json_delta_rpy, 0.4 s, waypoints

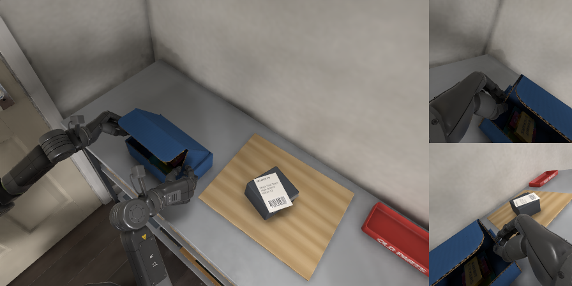R 588 -1 134, 67 54 -52, 63 -78 0, 4, tips 15 35 124, 21 56 126, 4 53 125, -12 48 122, -27 51 109. L 588 232 134, 66 -55 -51, -64 -77 0, 5, tips 14 -33 125, 21 -55 127, 4 -50 123, -12 -47 122, -28 -49 110. Base. Camera 311 -314 856, 46 35 -81, 65 -76 4

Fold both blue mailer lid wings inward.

{"right": {"position": {"x": -0.1, "y": 1.0, "z": -2.0}, "rotation": {"roll": -0.1, "pitch": 0.4, "yaw": 0.6}, "grip": 0.00, "thumb": {"thumb_x": -1.2, "thumb_y": 4.3, "thumb_z": -0.8}, "index": {"index_x": -0.2, "index_y": -7.2, "index_z": -2.1}, "middle": {"middle_x": 0.0, "middle_y": -1.0, "middle_z": -1.0}, "ring": {"ring_x": 0.0, "ring_y": -0.1, "ring_z": 0.0}, "little": {"little_x": 0.0, "little_y": 0.6, "little_z": -0.1}}, "left": {"position": {"x": 0.5, "y": -2.5, "z": -1.5}, "rotation": {"roll": 0.0, "pitch": 0.4, "yaw": -0.6}, "grip": 0.10, "thumb": {"thumb_x": -0.2, "thumb_y": 3.4, "thumb_z": -0.7}, "index": {"index_x": -0.1, "index_y": -6.7, "index_z": 0.9}, "middle": {"middle_x": 0.0, "middle_y": -3.1, "middle_z": -0.1}, "ring": {"ring_x": 0.0, "ring_y": -3.1, "ring_z": 0.0}, "little": {"little_x": 0.0, "little_y": -4.3, "little_z": 0.0}}}
